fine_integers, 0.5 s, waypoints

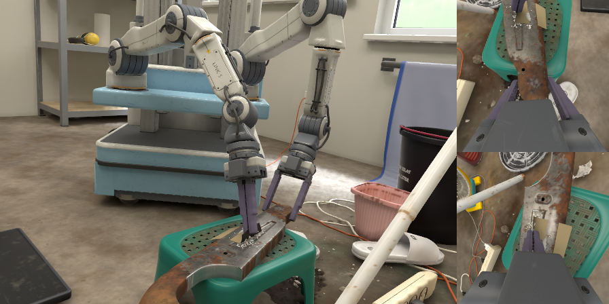R 809 207 190, 47 15 -87, -43 -82 -38, 2. L 645 290 163, 47 -32 -82, -55 -84 1, 63. Camera 1496 141 512, -97 1 -24, -1 100 9
80889,20694,18997,-26831,7614,-6098,159,64483,28954,16299,27163,-8046,8462,6288

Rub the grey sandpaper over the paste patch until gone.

80891,20658,18979,-26835,7620,-6098,372,64527,28937,16166,27194,-8162,8496,6008
